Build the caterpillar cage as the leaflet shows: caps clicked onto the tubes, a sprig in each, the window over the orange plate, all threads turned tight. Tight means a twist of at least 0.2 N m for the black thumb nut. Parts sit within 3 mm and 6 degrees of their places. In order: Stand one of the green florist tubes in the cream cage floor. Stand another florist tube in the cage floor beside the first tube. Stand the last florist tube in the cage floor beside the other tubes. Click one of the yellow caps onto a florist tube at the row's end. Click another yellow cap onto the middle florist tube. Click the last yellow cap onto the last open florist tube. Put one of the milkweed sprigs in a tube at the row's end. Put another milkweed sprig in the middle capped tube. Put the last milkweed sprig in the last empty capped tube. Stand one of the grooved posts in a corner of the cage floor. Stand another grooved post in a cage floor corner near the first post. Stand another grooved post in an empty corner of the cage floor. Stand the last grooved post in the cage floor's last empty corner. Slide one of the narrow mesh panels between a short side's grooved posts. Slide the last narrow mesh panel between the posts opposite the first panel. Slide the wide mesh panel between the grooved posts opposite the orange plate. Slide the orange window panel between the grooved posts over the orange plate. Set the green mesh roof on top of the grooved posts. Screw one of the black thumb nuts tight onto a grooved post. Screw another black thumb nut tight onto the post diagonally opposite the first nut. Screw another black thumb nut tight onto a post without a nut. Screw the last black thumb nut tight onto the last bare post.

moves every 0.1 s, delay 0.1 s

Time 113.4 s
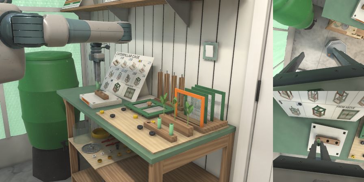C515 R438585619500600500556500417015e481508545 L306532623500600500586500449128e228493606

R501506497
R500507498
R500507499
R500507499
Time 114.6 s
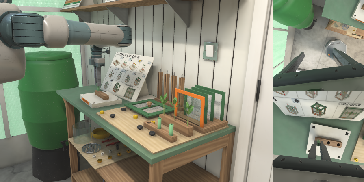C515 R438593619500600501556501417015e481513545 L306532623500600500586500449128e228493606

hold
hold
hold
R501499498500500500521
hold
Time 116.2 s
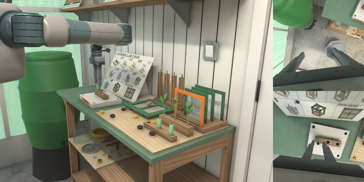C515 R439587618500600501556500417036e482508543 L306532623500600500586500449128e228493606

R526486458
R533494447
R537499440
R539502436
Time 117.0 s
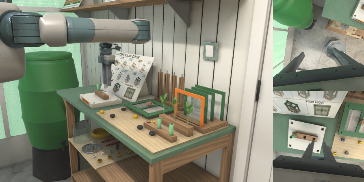C515 R460584585500600501556501417036e505506508 L306532623500600500586500449128e228493606

R541500434 Le501499501
R541500435
R541499435
R540501435
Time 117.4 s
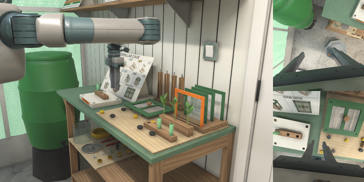C515 R473584564500600501556501417036e512505485 L306531623500600500586500449128e228493606

R540501435
R540502435
R540502436
R540502436
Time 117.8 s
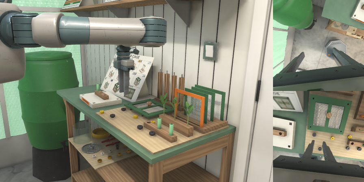C515 R487585544500600501556501417036e513506459 L306531623500600500586500449128e228493606

R541502436
R541502436
R541502436
R540501436
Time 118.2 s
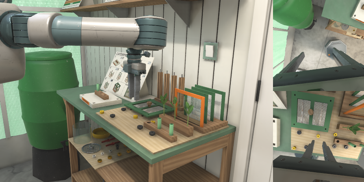C515 R500586523500600501556501417036e508506436 L306531622500600500586500449128e228493606

R541500436
R540500438
R539501440
R534502447
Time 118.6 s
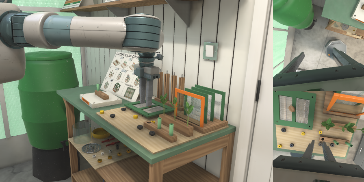C515 R513586503500600501556501417036e500505417 L306531622500600500586500449128e228493606

R529504455e483501471
R522509466
R515513476
R509511485
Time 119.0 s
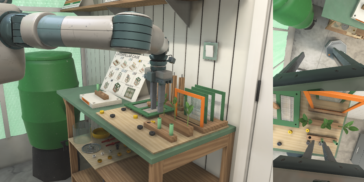C515 R523588489500600501556501417036e495505409 L306532622500600500586500449128e228493606

hold
R501502497
hold
hold
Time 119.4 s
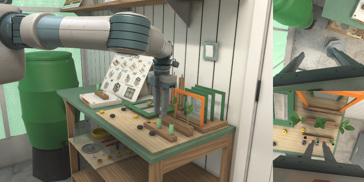C515 R525591487500600500556500417036e495505408 L306531622500600500586500449128e228493606

hold
hold
hold
R498499501
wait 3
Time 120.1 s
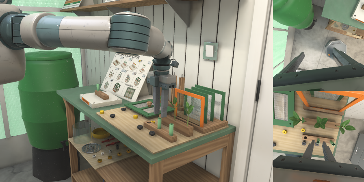C515 R524591487500600500556500417036e495505409 L306531622500600500586500449128e228493606

hold
R499507500
R498514500
R498520500
R499520499
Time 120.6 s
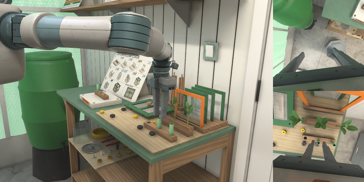C515 R524594487500600500556500417036e496505410 L306531622500600500586500449128e228493606

R499514499
hold
hold
R499499499500500500464
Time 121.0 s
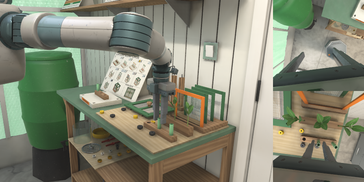C515 R524598487500600500556500417036e496506410 L306531622500600500586500449128e228493606

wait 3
R499499500
hold
hold
R499488499
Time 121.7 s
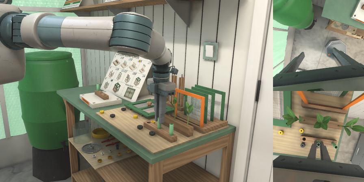C515 R524598487500600500556500417015e496506410 L306531622500600500586500449128e228493606

R499476500
R498465501
R496463505
R490468514
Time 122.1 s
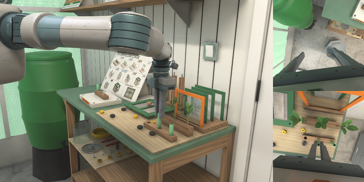C515 R524589488500600500556500417015e495505409 L306531622500600500586500449128e228493606

R483476525
R474485538
R468491549
R462495556e525501547
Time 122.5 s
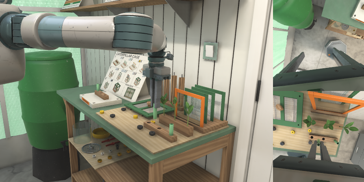C515 R517583498500600500556500417015e499505415 L306531622500600500586500449128e228493606

R460498560e526498554 Le499497499
R459498560e526498559
R459498560e524497562
R459496560
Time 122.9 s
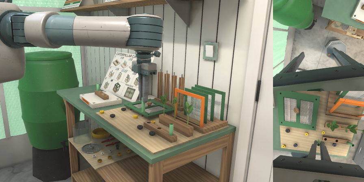C515 R504583518500600500556500417015e507505433 L306532623500600500586500449128e228493606

R459495560
R459496560
R459496560
R459497560
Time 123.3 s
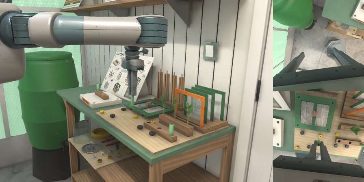C515 R491582537500600500556500417015e512505455 L306531623500600500586500449128e228493606

R459497560e503498576
R459498560e498498577
R459499560e494498577
R459500560e490500576
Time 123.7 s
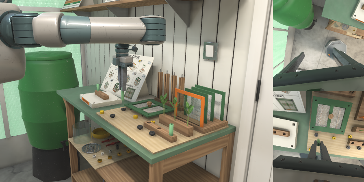C515 R478581557500600500556500417015e513504480 L306532623500600500586500449128e228493606

R460500560
R460499560
R459499559
R459498560
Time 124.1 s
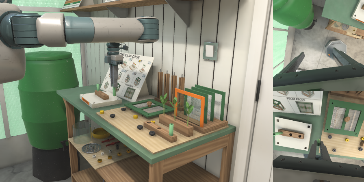C515 R465582577500600500556500417015e507504503 L306532623500600500586500449128e228493606

R460498559
R462497557
R465498553e468499557
R470500545
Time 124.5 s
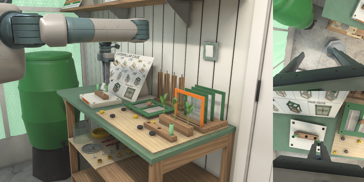C515 R453581596500600499556500417015e498505524 L306532623500600500586500449128e228493606

R476503537
R483509525
R489513516
R494512508
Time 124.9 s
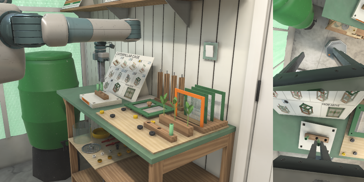C515 R446583606500600500556500417015e491506534 L306532623500600500586500449128e228493606

hold
hold
hold
R500499499
hold
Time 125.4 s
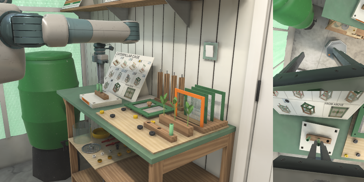C515 R445585607500600500556500417015e490507535 L306532623500600500586500449128e228493606

R501500499
R501502498
R501504498
R500505498
R500506498
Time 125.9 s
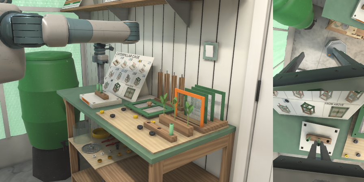C515 R445586607500600500556500417015e490508535 L306532623500600500586500449128e228493606

R500507498
R500507498
R500507499
R500506499
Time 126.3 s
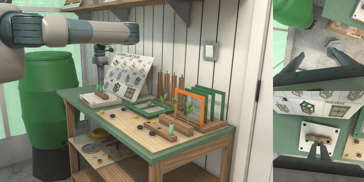C515 R445589607500600500556500417015e490509535 L306532623500600500586500449128e228493606

R501506499
R501507499
R501507498
R500507498
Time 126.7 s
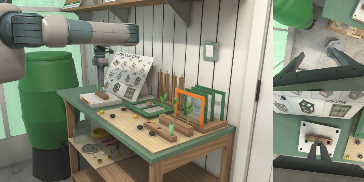C515 R445591607500600500556500417015e490511535 L306532623500600500586500449128e228493606

R500505498
hold
hold
hold
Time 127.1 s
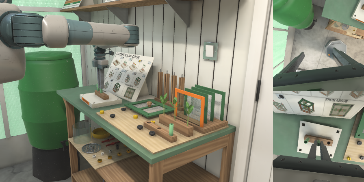C515 R445593607500600500556500417015e490512535 L306532623500600500586500449128e228493606

hold
hold
hold
R501499498
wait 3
R500499498500500500521
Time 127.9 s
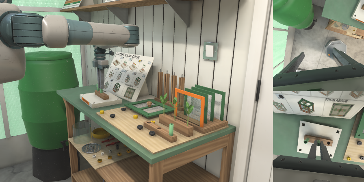C515 R445593607500600500556501417015e490512535 L306532623500600500586500449128e228493606

hold
hold
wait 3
R501489498
R502480497
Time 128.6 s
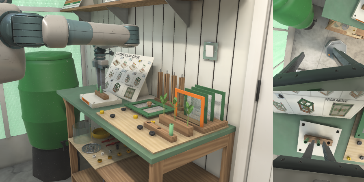C515 R445593607500600500556500417036e490512535 L306532623500600500586500449128e228493606

R505473492
R508473485
R516479473
R525486460
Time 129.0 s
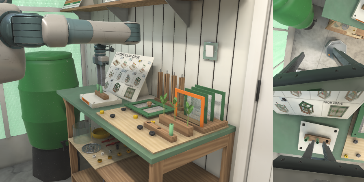C515 R447585604500600501556501417036e493507531 L306532623500600500586500449128e228493606

R532494449
R536499442
R538501439499500500500e529496442
R538502437
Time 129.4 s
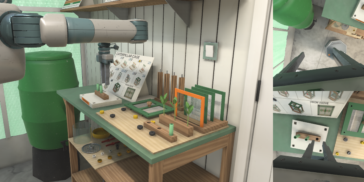C515 R457583589500600501556501417036e503506514 L306532623500600500586500449128e228493606

R539501438
R539501437
R539501437
R539501437
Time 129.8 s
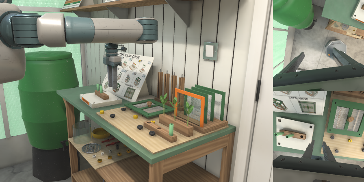C515 R470584569500600501556500417036e511505491 L306532623500600500586500449128e228493606

R539500437
R539500438
R539500438e502497427
R539500438e497498429
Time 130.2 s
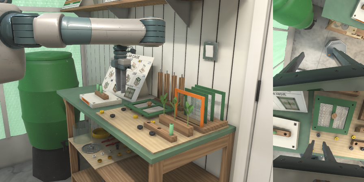C515 R482584549500600500556500417036e513506467 L306531623500600500586500449128e228493606

R539500438e494496429
R539501438
R539502438
R539502438
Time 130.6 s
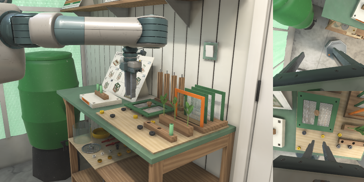C515 R495585530500600500556500417036e510505444 L306531622500600500586500449128e228493606

R539502438
R539502438
R539502438
R540501439
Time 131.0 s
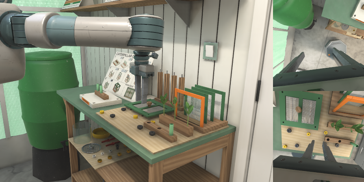C515 R508586510500600500556500417036e503505423 L306531622500600500586500449128e228493606

R540500439
R540500440
R538500441
R537501444e479501469 Le501499501
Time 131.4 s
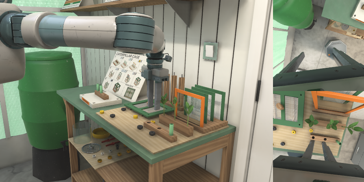C515 R521586491500600500556500417036e495505409 L306531622500600500586500449128e228493606

R533502451
R527505459
R520510469
R513513478
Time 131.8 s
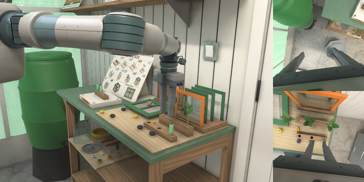C515 R532587475499600500556500417036e490505402 L306531622500600500586500449128e228493606

R508510487
hold
R501501497
hold
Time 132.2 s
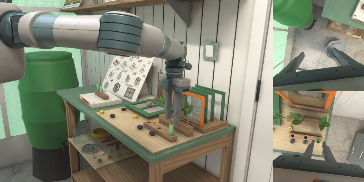C515 R535590471500600500556500417036e490505401 L307531622500600500586500449128e228493606

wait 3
R499499500
R498499501
hold
hold
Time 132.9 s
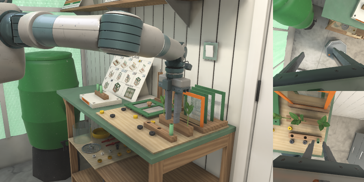C515 R535591471500600500556500417036e490505401 L306531622500600500586500449128e228493606

hold
hold
R499507500
R498515500
R498520500
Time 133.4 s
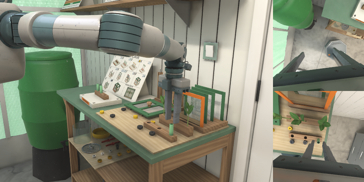C515 R535592472500600500556500417036e490505402 L306531622500600500586500449128e228493606

R498520499
R499513500
R499507499
hold
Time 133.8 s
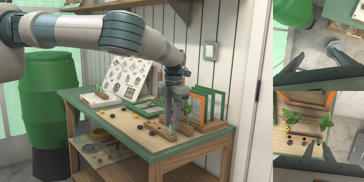C515 R535598472500600500556500417036e491505403 L307531622500600500586500449128e228493606

R499500499500500500464
hold
R499499500
hold
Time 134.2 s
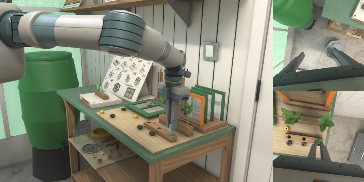C515 R535598471500600499556500417015e491505403 L306531622500600500586500449128e228493606

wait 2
R499487499
R499475500
R498465502e495502495
R495463506
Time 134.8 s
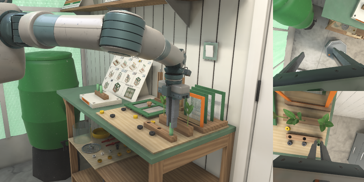C515 R535594472500600500556500417015e490505402 L307531622500600500586500449128e228493606

R488468515
R481476526
R472486540
R465493551
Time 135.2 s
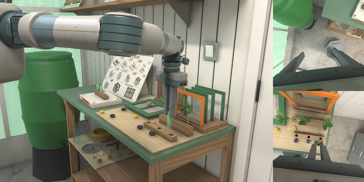C515 R531584477500600500556500417015e492505404 L306531622500600500586500449128e228493606

R460497558
R458498561
R458498562
R457498562
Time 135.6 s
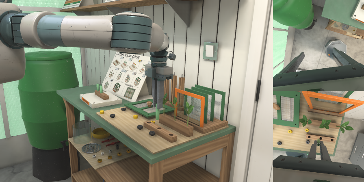C515 R519583496500600499556499417015e500505416 L306531623500600500586500449128e228493606

R457497562
R458496562e525500558
R458496561e523498562
R458497561e521497566
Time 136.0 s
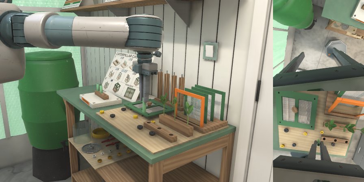C515 R505583516500600499556499417015e508505434 L306531623500600500586500449128e228493606

R458497561e518497569
R458498561
R458497561
R457499561
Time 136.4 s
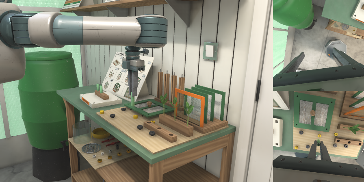C515 R492582536500600499556499417015e513504457 L306532623500600500586500449128e228493606

R457499561501500500500
R457500561e497500577
R458499561
R458498561
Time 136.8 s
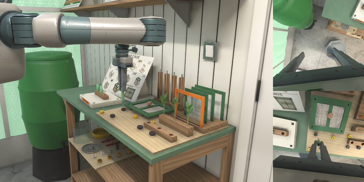C515 R478582556500600499556499417015e512505482 L306531623500600500586500449128e228493606

R458498561
R459497561
R460497559e477499569
R463497556
